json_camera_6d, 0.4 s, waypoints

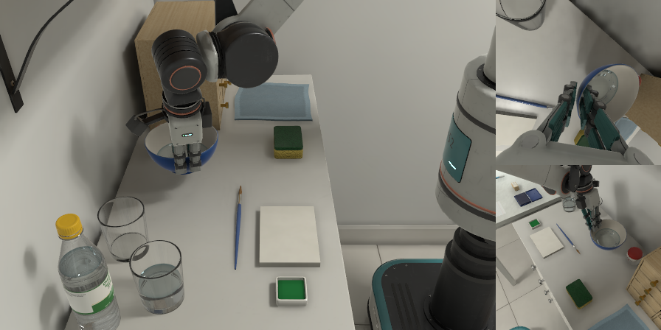R -118 -11 945, -6 57 82, -22 -80 55, 14. Camera 647, -3 -81 -59
{"arm": {"position": [-0.118, -0.011, 0.945], "rotation": [-0.973, 0.152, -0.175, -0.225, -0.804, 0.550], "gripper": 0.014}}

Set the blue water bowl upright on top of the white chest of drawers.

{"arm": {"position": [-0.038, -0.067, 1.016], "rotation": [-0.972, 0.159, -0.170, -0.227, -0.810, 0.541], "gripper": 0.000}}
